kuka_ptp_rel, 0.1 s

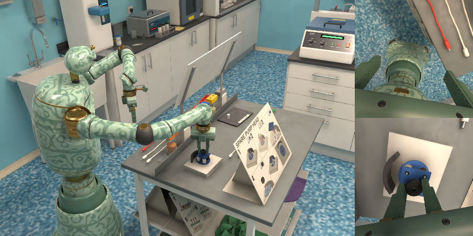R joints 97 36 -80 56 -135 116 97, 635 -332 96, 0 0 -100, 90 -43 0, 27. L joints 124 12 -96 115 -98 96 -109, 348 -6 170, 0 0 -100, 0 -100 0, 110. Torso joints 269. Base. Camera 213 -1588 1030, 20 85 -49, 97 -26 -4

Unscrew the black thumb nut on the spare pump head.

R: PTP_REL {A1 0.80, A2 0.04, A3 -1.75, A4 -0.03, A5 1.79, A6 -1.04, A7 -12.22}
R: GRIP(21.7)
L: PTP_REL {A1 -0.01, A2 0.03, A3 -0.02, A4 -0.01, A5 0.00, A6 -0.01, A7 -0.05}
